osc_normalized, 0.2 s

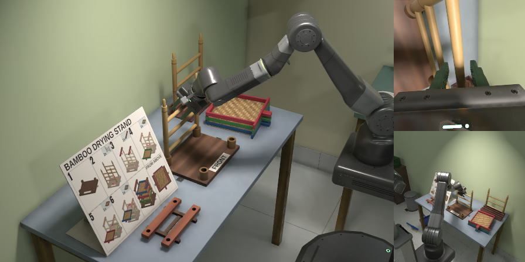R 760 217 192, 61 -2 -80, 79 -4 61, 40. Base. Camera -86 1632 1253, 39 -72 -57, -88 -47 -1

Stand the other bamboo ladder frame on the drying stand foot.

[0.000, -0.002, 0.007, 0.000, 0.000, 0.000, 0.27, 0.000, 0.000, 0.000]
